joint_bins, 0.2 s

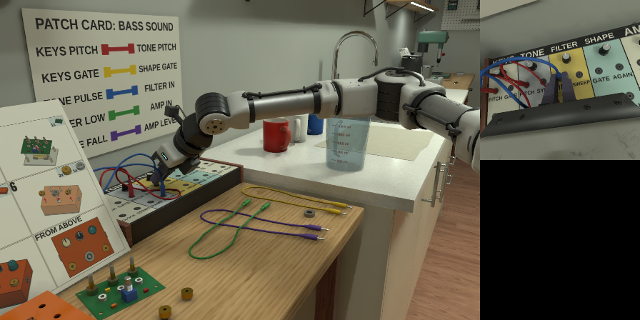R joints 54 97 -95 94 63 -53 52, 933 -74 37, 69 -1 -72, 0 -100 1, 9. Torso joints 616. Base. Camera 339 546 342, 50 -81 -30, -85 -52 0

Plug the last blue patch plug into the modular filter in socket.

128 128 128 128 128 128 128 51 128 128 128 128
